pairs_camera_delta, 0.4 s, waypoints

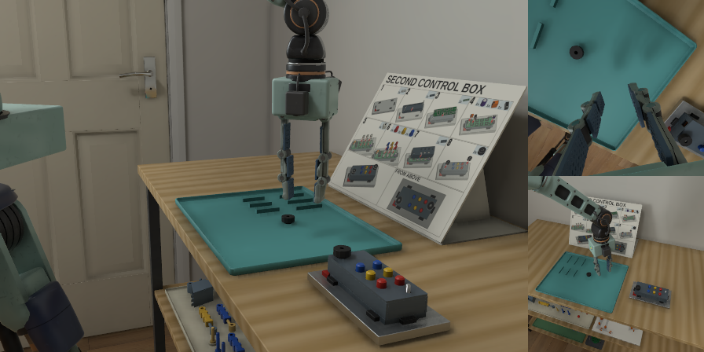R 67 20 924, 0 97 24, 92 9 -38, 42. Base. Camera 338, 0 -97 -24

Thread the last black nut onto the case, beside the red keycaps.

position x=-14 y=-1 z=+63 rotation rx=+0.0 ry=-25.0 rz=-6.0 | base forward=+0 left=+0 turn_left=+0.0
